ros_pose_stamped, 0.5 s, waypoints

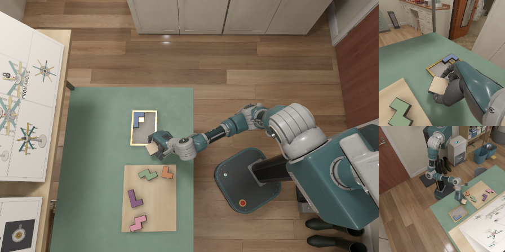R 447 -399 64, 53 1 -85, -1 -100 -1, 31, tips 15 14 124, 15 76 125, 6 45 63, -11 43 56, -22 42 51. Base. Camera 400 -165 1172, -13 -21 -97, -86 50 0
pose: {position: {x: 0.4466, y: -0.3993, z: 0.0643}, orientation: {x: -0.961, y: 0.004, z: -0.275, w: 0.005}}
gripper: {position: 0.0312}
thumb: {thumb_x: 0.0146, thumb_y: 0.0144, thumb_z: 0.1240}
index: {index_x: 0.0152, index_y: 0.0763, index_z: 0.1252}
middle: {middle_x: 0.0064, middle_y: 0.0450, middle_z: 0.0626}
ring: {ring_x: -0.0106, ring_y: 0.0426, ring_z: 0.0558}
little: {little_x: -0.0221, little_y: 0.0421, little_z: 0.0508}
base: {forward: 0.0000, left: 0.0000, turn_left: 0.000}

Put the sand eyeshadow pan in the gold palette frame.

pose: {position: {x: 0.4090, y: -0.4989, z: 0.0648}, orientation: {x: -0.946, y: 0.175, z: -0.268, w: -0.048}}
gripper: {position: 0.0159}
thumb: {thumb_x: 0.0166, thumb_y: 0.0234, thumb_z: 0.1240}
index: {index_x: 0.0153, index_y: 0.0677, index_z: 0.1242}
middle: {middle_x: 0.0064, middle_y: 0.0450, middle_z: 0.0625}
ring: {ring_x: -0.0108, ring_y: 0.0428, ring_z: 0.0554}
little: {little_x: -0.0217, little_y: 0.0421, little_z: 0.0510}
base: {forward: -0.0001, left: 0.0001, turn_left: 0.000}
